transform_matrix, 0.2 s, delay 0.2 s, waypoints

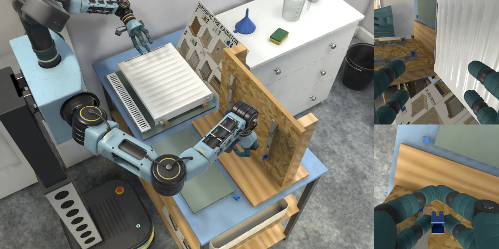R 517 -405 276, 10 2 -99, -33 94 -1, 0, tips 19 -5 130, 19 5 131, -19 13 131, -19 -11 130. L 483 304 221, 8 -90 -44, -4 44 -90, 64, tips 19 40 131, 19 -40 131, -19 -40 131, -19 40 131. Base. Camera 3 -956 1415, 28 52 -80, 87 -50 -2
right matrix: -0.937 -0.334 0.102 0.517 -0.333 0.943 0.022 -0.405 -0.103 -0.014 -0.995 0.276; gripper: 0.000; thumb: 0.019 -0.005 0.130; index: 0.019 0.005 0.131; middle: -0.019 0.013 0.131; ring: -0.019 -0.011 0.130
left matrix: -0.996 -0.038 0.078 0.483 -0.087 0.437 -0.895 0.304 0.000 -0.898 -0.439 0.221; gripper: 0.064; thumb: 0.019 0.040 0.131; index: 0.019 -0.040 0.131; middle: -0.019 -0.040 0.131; ring: -0.019 0.040 0.131
base: 0.000 0.000 0.000

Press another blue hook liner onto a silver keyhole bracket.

right matrix: -0.990 -0.005 0.141 0.602 -0.005 1.000 0.003 -0.411 -0.141 0.002 -0.990 0.341; thumb: 0.019 0.015 0.117; index: 0.019 -0.028 0.107; middle: -0.019 -0.020 0.109; ring: -0.019 0.022 0.109
left matrix: -0.997 -0.024 0.078 0.483 -0.081 0.443 -0.893 0.305 -0.013 -0.896 -0.443 0.221
